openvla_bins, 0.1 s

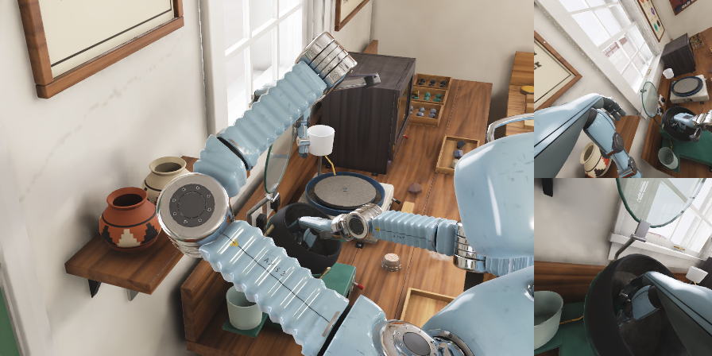R 74 194 1533, -30 90 31, -51 -43 75, 21, tips 17 72 128, 25 112 127, 6 107 127, -11 104 122, -28 107 106. L 35 -78 1091, 1 87 48, 41 44 -80, 108, tips 16 -23 126, 25 -155 127, 6 -155 127, -11 -156 122, -28 -156 103. Camera 1091, -1 -87 -49

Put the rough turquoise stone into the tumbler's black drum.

128 128 128 128 128 128 60 128 127 128 128 130 128 128 130 128 128 130 128 128 130 128 128 128 128 128 128 128 255 128 128 128 128 128 128 128 128 128 128 128 128 128 128 128
